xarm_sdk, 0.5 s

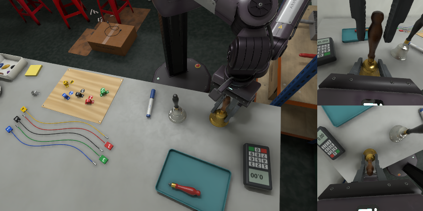R 630 -45 137, 0 0 -100, -85 -52 0, 31. L 633 -49 44, 44 -77 -45, -87 -50 0, 46. Camera 837 -256 618, -49 0 -87, 27 95 -15
right.set_servo_cartesian([630.3, -45.2, 137.3, 179.8, -0.1, -58.6])
right.set_gripper_position(237)
left.set_servo_cartesian([633.1, -49.0, 43.6, 179.6, -63.3, -59.8])
left.set_gripper_position(356)

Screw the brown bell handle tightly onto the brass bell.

right.set_servo_cartesian([630.4, -45.1, 137.2, 180.0, 0.2, -60.5])
right.set_gripper_position(132)
left.set_servo_cartesian([634.0, -47.5, 41.8, 179.8, -63.0, -59.8])
left.set_gripper_position(330)
